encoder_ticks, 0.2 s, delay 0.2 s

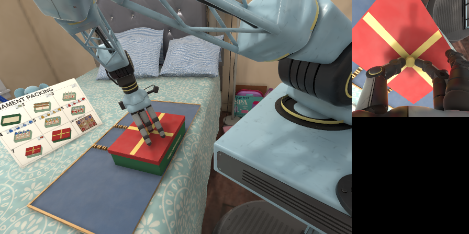R joints -62 58 -61 117 -123 -53 -11, 583 130 129, -11 -13 -99, -93 36 6, 20, tips 0 -23 175, 30 95 176, 0 20 177, -30 99 175. Torso joints 473. Base. Camera 9 462 570, 64 -55 -54, -70 -70 -12
1340,2713,1359,3377,652,1441,1924,20,0,-23,175,30,95,176,0,20,177,-30,99,175,473,0,0,2048

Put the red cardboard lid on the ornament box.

1354,2723,1368,3362,646,1423,1927,5,0,-5,168,30,95,176,0,-8,165,-30,99,175,473,0,0,2048
